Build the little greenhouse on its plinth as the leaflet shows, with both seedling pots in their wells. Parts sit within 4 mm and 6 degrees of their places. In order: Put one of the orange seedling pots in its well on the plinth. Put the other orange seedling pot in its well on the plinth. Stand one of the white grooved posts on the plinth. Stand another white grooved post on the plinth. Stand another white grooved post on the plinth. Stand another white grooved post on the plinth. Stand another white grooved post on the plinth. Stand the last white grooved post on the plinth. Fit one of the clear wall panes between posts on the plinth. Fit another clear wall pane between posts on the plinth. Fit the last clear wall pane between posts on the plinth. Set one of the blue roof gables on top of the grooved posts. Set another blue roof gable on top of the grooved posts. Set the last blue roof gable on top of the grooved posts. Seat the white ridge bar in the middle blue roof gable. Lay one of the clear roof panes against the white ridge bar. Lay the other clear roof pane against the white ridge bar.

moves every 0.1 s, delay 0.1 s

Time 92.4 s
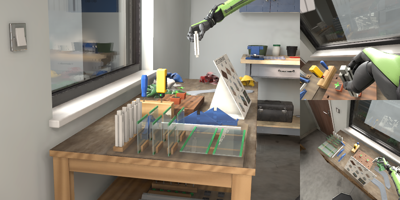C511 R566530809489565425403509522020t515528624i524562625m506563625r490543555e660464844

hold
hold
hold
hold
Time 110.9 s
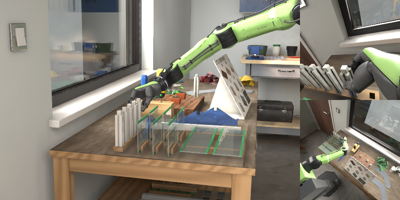C511 R493590647481567428403500525020t515529624i524563626m507564626r490542556e585522698

R500499500
R500495500e500495500
R500488500e500489500
R500481500e500482500
R501476500e499476500
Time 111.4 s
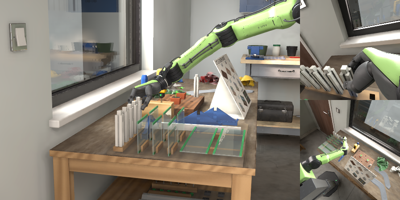C511 R493587647481567428403500525020t515529624i524563626m507564626r490542556e584517698

R501472500e497471500
R501473500e498472500
R501475500e499475500
R502477500e500478500
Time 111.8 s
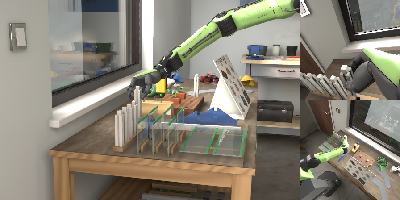C511 R493575647482567428403501525020t515529624i524563626m507564626r490542556e584506698

R502477500e500477500
R502477501m499495498r500501500e500479500
R501476501e500478500
R501476500e500478500
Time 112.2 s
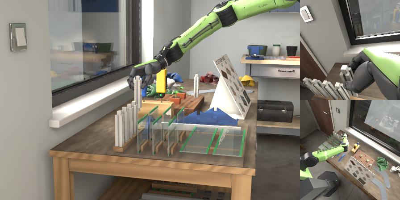C511 R493566647482567428403501525020t515529624i524563626m506564625r490543556e584496698

R501476500e500477500
R502477500e500478500
R502477500e500478500
R502480500e501481500
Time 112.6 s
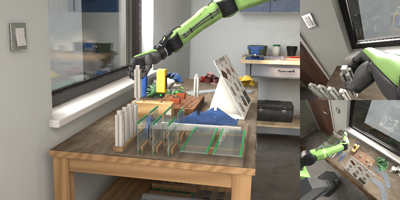C511 R493556647482567428403501525020t515529624i524563625m506564625r490543556e584486698

R501484500e503487500
R501491501e502493500
hold
hold
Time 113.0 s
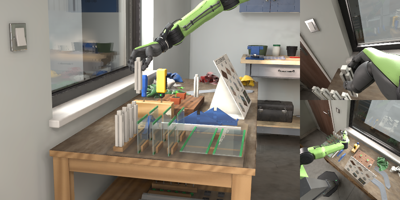C511 R493550647481567428403500525020t515529624i524563625m506564625r490543556e585482698

hold
hold
hold
B498500501
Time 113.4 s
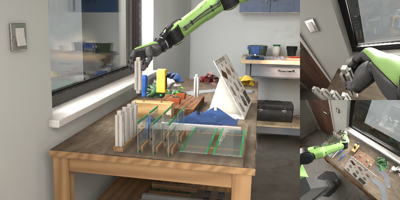C511 R493550647481567428403500525020t515529624i524563625m506564625r490543556e585482698

B493500503
R500499500 B485500506
B475500510
B466500514
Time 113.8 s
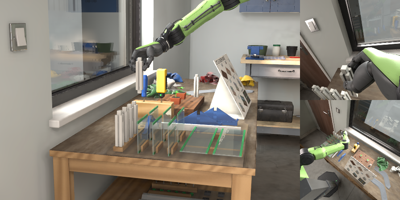C511 R496551649482567428403500524020t515529624i524563625m506564625r490543556e587482702

B459499518
B452499521
B445499522
R500500500 B440499524
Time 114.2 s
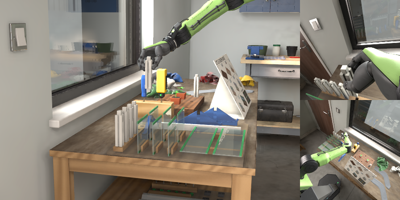C511 R505550655486567427402500518020t515529624i524563625m506564625r490543556e593482713

R501499501 B436498527
B432498527
B430498526
B430498527
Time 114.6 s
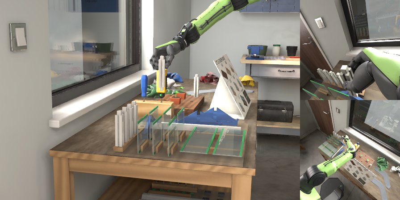C511 R517550664492567426401500511020t515529624i524563625m506564625r490543556e599482726

B430498528
B430498527
B433498525
B437498524
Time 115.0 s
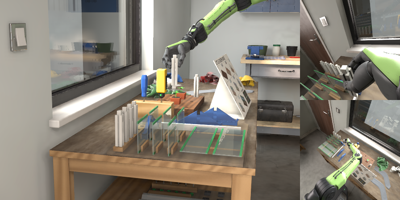C511 R530550676498567426400500503020t515529624i524563625m506564625r490543556e607482744

B442499522
B448499520
B454499518
R499501499 B461499516
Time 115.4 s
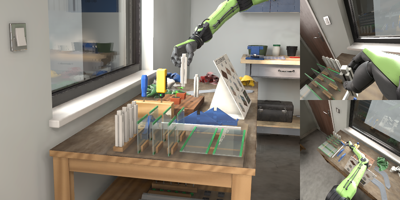C511 R541550687503567426400500496020t515529624i524563625m506564625r490543556e613482763

B469499511
B477499508
B486500504
B493500500
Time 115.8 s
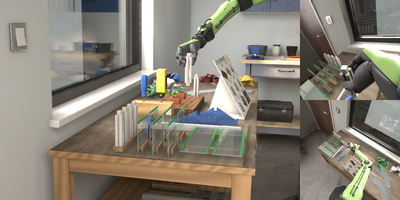C511 R545550693505567426400500493020t515529624i524563625m506564625r490543556e615482770

B490500490
B477500475
R500499504 B462501458
B450502445
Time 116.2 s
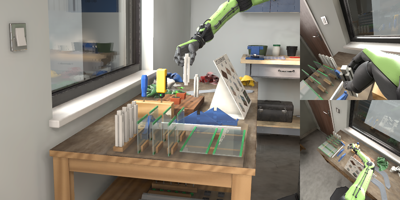C511 R542551712501568426400500499020t515529624i524563625m506564625r490543556e617482787

R501497510 B444503439
B444503440
B450502446
B460502457
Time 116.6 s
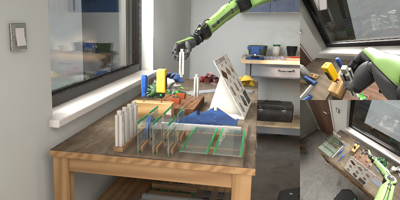C511 R543550773488567427401500517020t515529624i524563625m506564625r490543556e630482830

B474501472
R499501495
R499501494
hold
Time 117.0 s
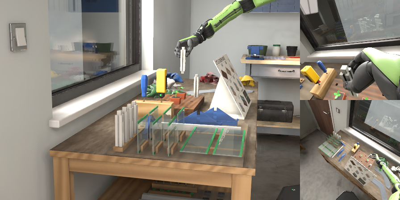C511 R546550788484567427402500522020t515529624i524563625m506564625r490543556e635482842

hold
hold
hold
hold
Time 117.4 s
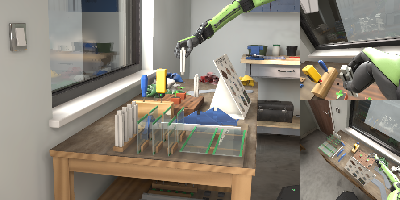C511 R546550787484567427402500521020t515529624i524563625m506564625r490543556e635482842

hold
hold
hold
R495496511
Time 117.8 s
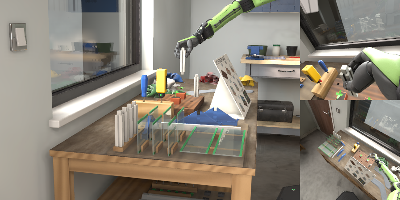C511 R545550786484567428402500521020t515529624i524563625m506564625r490543556e635482842

R489492522500501500500
R484488530
R482484534500501500500
R483481536
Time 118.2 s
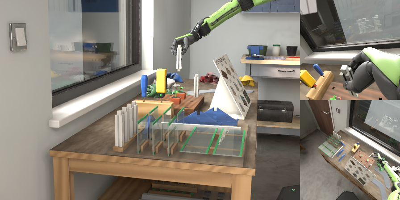C511 R539546798483567428403500523020t515529624i524563625m506564625r490543556e634479841

R485479536501502500500
R487478534
R490479530
R493483522500501500500
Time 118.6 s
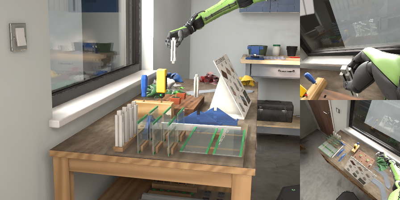C511 R533537813482568428403500524020t515529624i524563625m506564625r490543556e632475841

R495488514
R498494507
hold
hold
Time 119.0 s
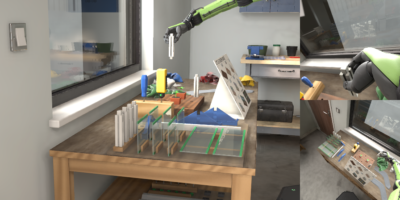C511 R532533817482568429403500525020t515529624i524563625m506564625r490543556e632474840

hold
R500501499
R500505499t501509498m500495498e500505500
R500511500e500511500
R500516500e500517500
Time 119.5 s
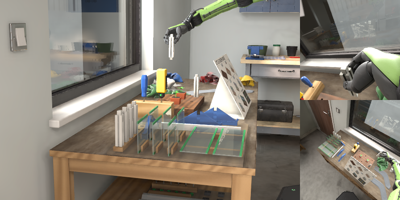C511 R532536817482568429403500525020t515529624i524563625m506563625r490543556e632477840

R500520500e500520500
R500525500e501524501
R500528500e501526501
R500526500e501525501
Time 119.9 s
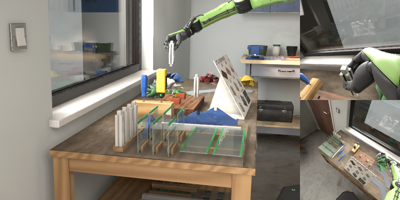C511 R532546817481568429403500525020t515529624i524563625m506563625r490543556e632487840

R499523500e500523500
R499523500e500523500
R499523500e500522500
R499523500e500522500
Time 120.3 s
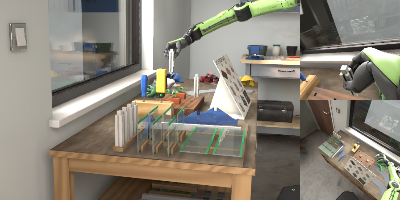C511 R532557817481568429403500525020t515529624i524563625m506563625r490543556e632497840

R499523500e500523500
R499523500e500522500
R499523500e500523500
R499523500e500522500
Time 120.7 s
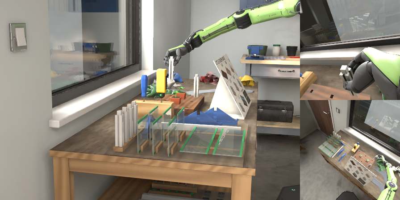C511 R532567817481568429403500525020t515529624i524563625m506563625r490543556e632507840

R499522500e500522500
R499522500e500522500
R499523500e500522500
R499522500e500522500
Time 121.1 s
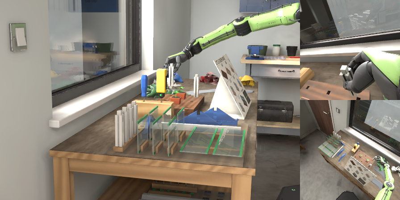C511 R532577817481568429403500525020t515529624i524563625m506563625r490543556e632517840

R499518500e499519499
R499512500e499514499
R500505500
hold
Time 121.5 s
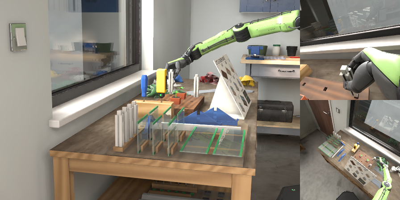C511 R532582817482568429403500525020t515529624i524563625m506563625r490543556e631523840

hold
hold
hold
R501500500
R501499501500500499500
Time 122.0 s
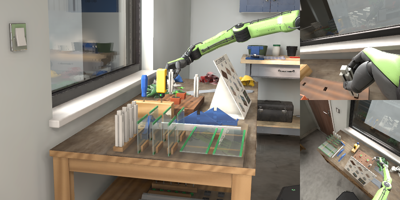C511 R532582817482568429403500525020t515529624i524563625m506563625r490543556e632523840

hold
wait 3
R501500500
R501501500
R501502500
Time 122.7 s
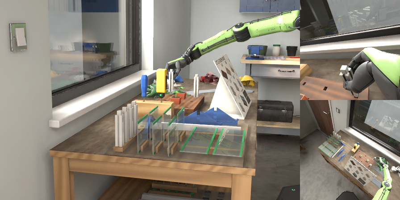C511 R532582817483568428403501525020t515529624i524563625m506563625r490543556e631522840

R500502500e500504500
R500503500e500505500
R500503500e500505500
R500504500e500504500
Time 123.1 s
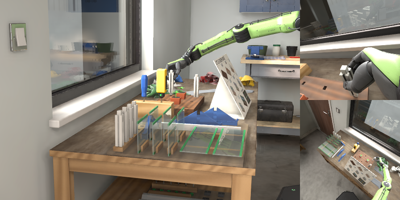C511 R532583817483568428403501525020t515529624i524563625m506563625r490543556e631524840

R501504500e499506500
R501504499e499506500
R500504499e500505500
R500505500e500506500
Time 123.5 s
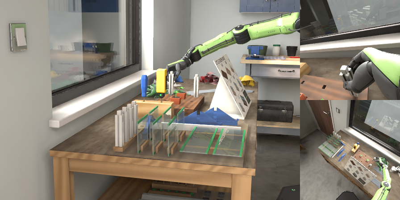C511 R532586817483568428403501525020t515529624i524563625m506563625r490543556e631526840

R500504500e500505500
R501503500e499505500
R501502500e499504500
R501502500e499505500
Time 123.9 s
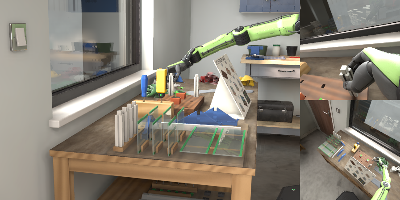C511 R532587817483568428403501525020t515529624i524563625m506563625r490543556e631527840

R500502500e500503500
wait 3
Rt500506499i499496499m500497499
Rt500502500i500499500m500499500
Rt500499500i500501500m500501500
Rt500498500i500502500m500502500
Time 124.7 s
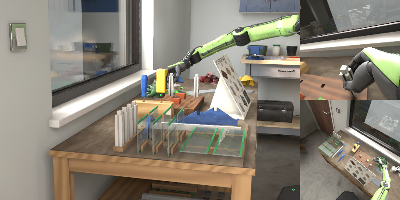C511 R532588817482568428403501525021t515527625i524564626m506564625r490543556e631528840

Rt500497500i500504500m500504500
Rt500496500i500505500m500505500
Rt500496500i500506500m500505500r500498505
Rm500504500r500499505
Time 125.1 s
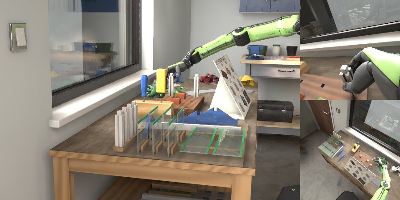C511 R532588817483568429403501525031t515523625i524569626m506569625r490542557e631528840

Rr500499505
Rr500499505
Rr500499505
hold
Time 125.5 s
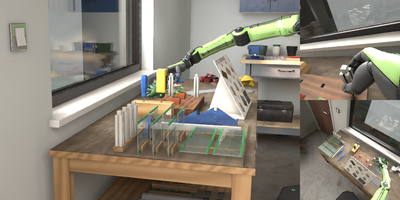C511 R532588817483568429403501525034t515522625i524571626m506571625r490541564e631528840

hold
hold
R501496500e500497500
R501490500e500490500
R501483499e500484500
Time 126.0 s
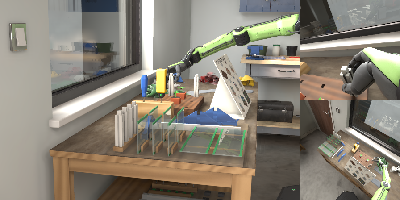C511 R532586817483568428403501525034t515522625i524571626m506571625r490541566e631526840

R501477499e500479500
R501472500e499475499
R501472500e499475499
R501474500e499476499
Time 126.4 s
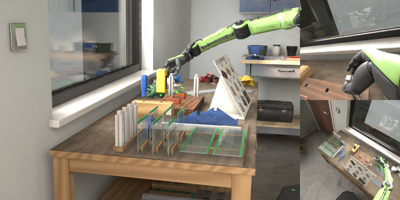C511 R532576817483568428403502524034t515522625i524571626m506571625r490541566e631519840

R501475500e500477500
R502476500e500478500
R502476499e500478500
R502477500e500478500
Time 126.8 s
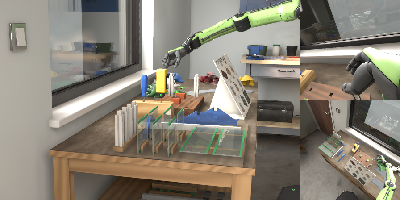C511 R532564817483568428403502524034t515522625i524571626m506571625r490541566e631506840

R502477500e500478500
R502477500e500479500
R502479499e500479500
R502483499e501481501
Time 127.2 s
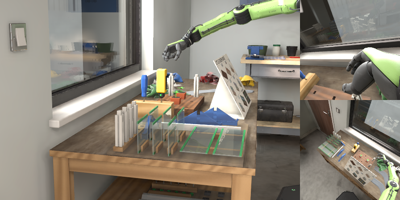C511 R532555817483568428403502524034t515522625i524571626m506571625r490541566e631496840

R501489500e501488501
hold
hold
hold
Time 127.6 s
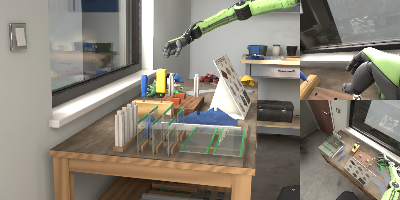C511 R532553817483568429403501525034t515522625i524571626m506571625r490541566e631493840

hold
hold
hold
B504500501
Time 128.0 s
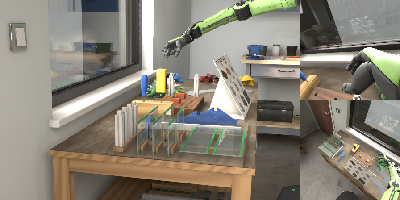C511 R532552817482568429403501525034t515522625i524571626m506571625r490541566e631493840

B511500503
B518500503
B525500501
R500500497 B532500501
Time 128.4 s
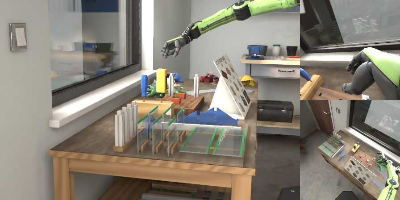C511 R529552806484568428403501523034t515522625i524571626m506571625r490541566e627493831

B538500502
B543500504
B549499506
B554499508
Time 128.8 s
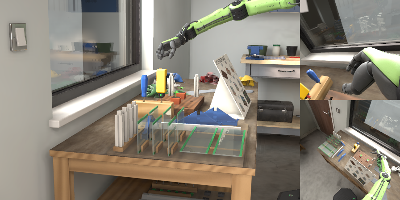C511 R522552787486568428402501520034t515522625i524571626m506571625r490541566e621493817

B558500511
B562500514
B566500514
B569500515
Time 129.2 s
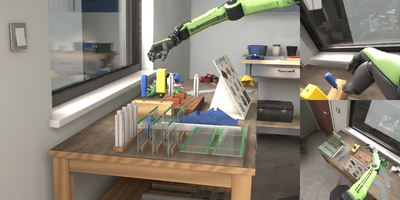C511 R510552751489568427401501516034t515522625i524571626m506571625r490541566e607493782

B571500517
B572500518
B573500519
B573501519
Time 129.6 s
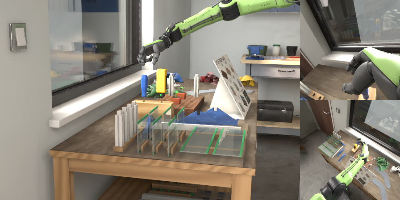C511 R499552711493568427401501511034t515522625i524571626m506571625r490541566e595493747

B573501519
B572501518
B570501517
B567501517
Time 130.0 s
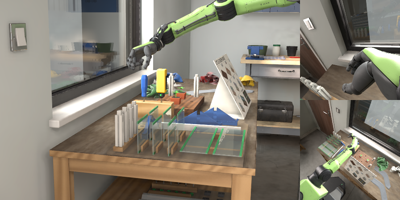C511 R491552669497568427400501506034t515522625i524571626m506571625r490541566e584493711

B564501515
B561500514
B556500513
B551500514
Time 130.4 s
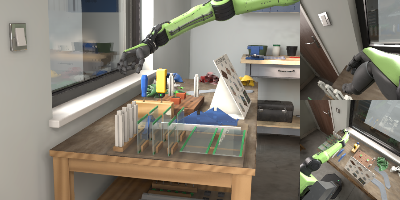C511 R485552635500568427400501502034t515522625i524571626m506571625r490541566e576493680

B546500513
B541500511
B535500509
B528500508
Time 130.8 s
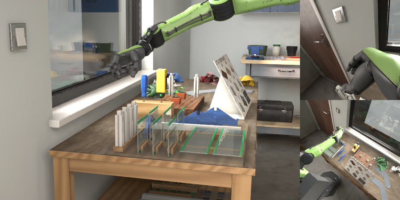C511 R482552610502568427400501499034t515522625i524571626m506571625r490541566e572493659

B522500506
B515500504
B508500502
hold
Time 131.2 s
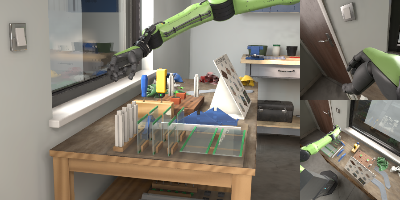C511 R481552600503568427400501497034t515522625i524571626m506571625r490541566e571493650

hold
hold
hold
hold
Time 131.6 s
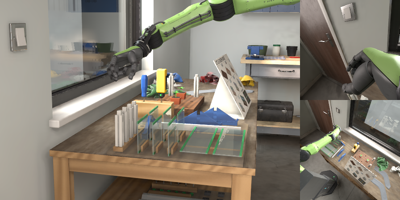C511 R482552601503568426400501497034t515522625i524571626m506571625r490541566e571493650

R500499498503498503500
R500498498507495506500
R500498498510493508500
R500498497511492509500
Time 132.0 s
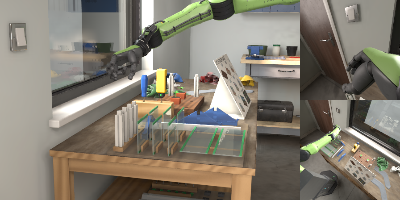C511 R481552600502574433401495491034t515522625i524571626m506571625r490541566e570491650

R500498496512491510500
R500498496512491510500
R501499496512491510500
R501499497512491509500
